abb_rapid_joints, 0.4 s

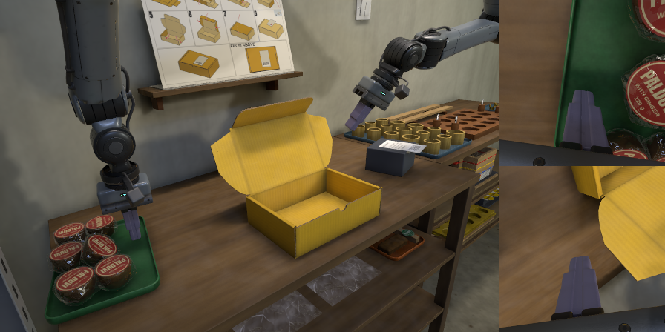R joints 3 50 -72 133 3 -58 95, 241 -60 167, 38 39 -84, 18 86 48, 0. L joints 52 68 -103 78 -34 -3 85, 368 525 35, 10 -3 -99, 25 97 0, 0. Torso joints 595. Base. Camera -244 669 390, 74 -56 -36, -62 -78 -7
T_ROB_R: MoveAbsJ [3.3,49.8,-71.5,133.2,3.1,-58.0,95.1], vmax, fine, tool0;
T_ROB_R: g_MoveTo 0.0;
T_ROB_L: MoveAbsJ [52.1,68.4,-102.7,77.8,-34.2,-3.1,84.5], vmax, fine, tool0;
T_ROB_L: g_MoveTo 0.0;
Set_torso [594.7];
Set_base [0.0,0.0,0.0];

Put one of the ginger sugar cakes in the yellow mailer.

T_ROB_R: MoveAbsJ [3.3,49.9,-71.5,133.2,3.1,-57.9,95.2], vmax, fine, tool0;
T_ROB_L: MoveAbsJ [50.2,66.8,-102.6,76.9,-32.5,-4.0,85.1], vmax, fine, tool0;
Set_base [-0.1,-0.1,0.0];
